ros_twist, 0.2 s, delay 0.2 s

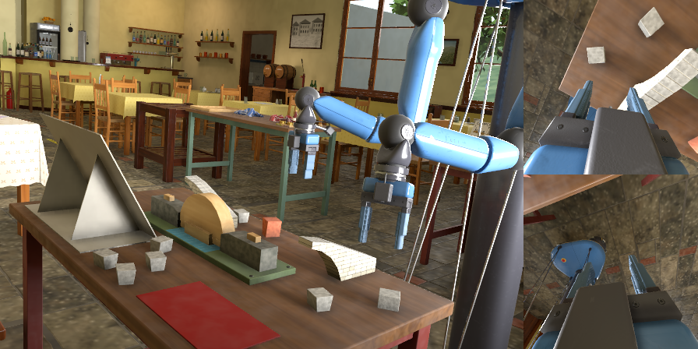R 350 -390 935, 0 0 -100, 0 -100 0, 64. L 543 133 911, 19 15 -97, 45 -89 -5, 64. Base. Camera 1320 815 1227, -56 -81 -20, -83 55 8

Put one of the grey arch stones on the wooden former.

right_twist: {linear: {x: 0.000, y: -0.001, z: -0.003}, angular: {x: 0.00, y: 0.00, z: 0.00}}
right_gripper: {position: 0.064}
left_twist: {linear: {x: 0.020, y: 0.084, z: -0.069}, angular: {x: 0.02, y: -0.20, z: 0.34}}
left_gripper: {position: 0.064}
cmd_vel: {linear: {x: 0.000, y: 0.000}, angular: {z: 0.00}}
